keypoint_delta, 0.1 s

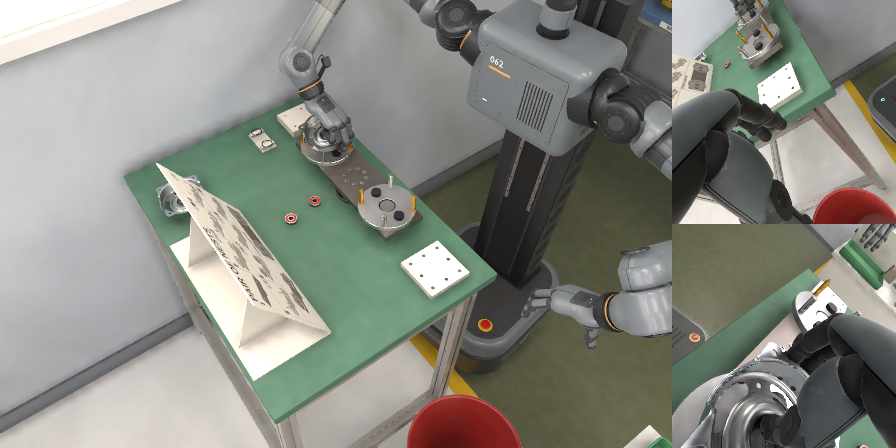R -25 1027 1096, 2 100 0, 70 -1 -72, 33, tips 16 22 123, 26 71 125, 6 71 125, -13 42 57. L 405 982 536, 0 100 0, 68 0 -73, 96, tips 17 13 122, 29 -106 123, 6 -107 125, -18 -107 121. Base. Camera 1124, -2 78 62, 100 3 0

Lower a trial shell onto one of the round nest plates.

R499504500510499489489500510t503527493i499487496m500486495r500500500 L500500500
